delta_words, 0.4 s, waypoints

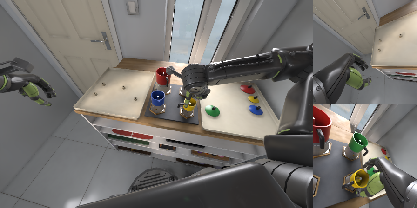R 173 384 341, 1 100 0, 69 0 73, 72, tips 15 3 124, 24 90 125, 6 90 125, -10 40 65, -21 38 58. L -413 298 270, 1 100 1, 36 1 -93, 31, tips 16 -24 124, 23 -69 125, 6 -70 125, -10 -40 66, -21 -39 59. Base. Camera 502, 0 77 64, 100 0 0

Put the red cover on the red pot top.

R right 7 up 8 away 3 close 21t500513500i500488500m500488500r500500500l500501502 L right 0 tipaway 0 close 1t500500500i500500500m500500500r500500500l500500500 B500500500
